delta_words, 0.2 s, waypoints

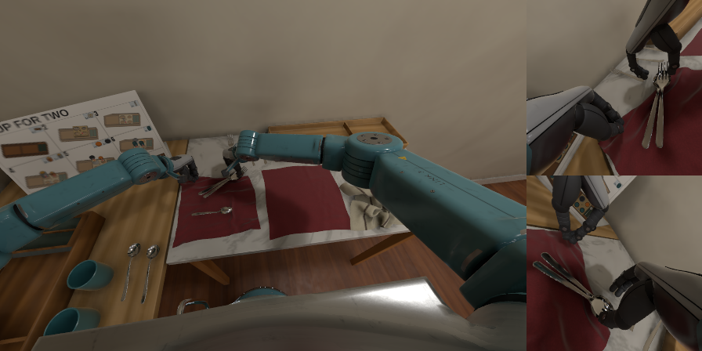R -111 520 426, 0 100 0, -58 0 81, 42, tips 15 19 124, 21 75 125, 4 76 125. L -251 509 379, 10 99 2, -8 3 -100, 0, tips 15 -42 124, 21 -52 126, 4 -52 125. Base. Camera 1402, 0 79 61, 100 0 0

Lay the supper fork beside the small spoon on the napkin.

R down 10 near 2 tipaway 0 open 6t500497500i500503500m500503500 L right 0 ccw 1t501496499i500503499m500500501 B500500500
